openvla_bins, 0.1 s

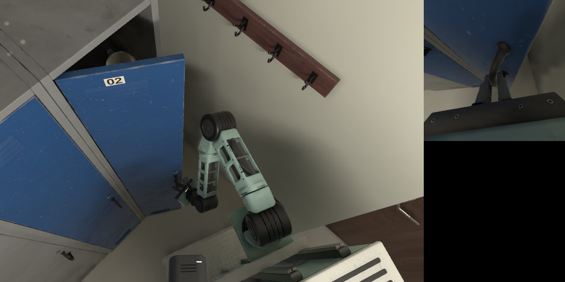R -159 205 1609, -61 -19 77, 61 -73 30, 13. Camera 2594, 8 -33 -94

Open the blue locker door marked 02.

127 135 125 128 128 126 0
